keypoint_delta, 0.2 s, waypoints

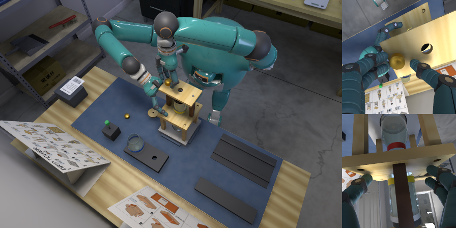R -16 751 522, 68 62 -38, 53 -8 84, 92, tips 0 -55 145, 12 54 146, -12 54 146. L -26 605 531, -1 100 0, 51 0 -86, 36, tips 0 27 145, 12 -26 147, -12 -26 147. Base. Camera 943, -2 85 53, 100 3 0

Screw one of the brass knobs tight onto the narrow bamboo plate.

R500501500498500496502499504t500500500i500500500m500500500 L501500501521501515477500486t500500500i500500500m500500500 B500500500
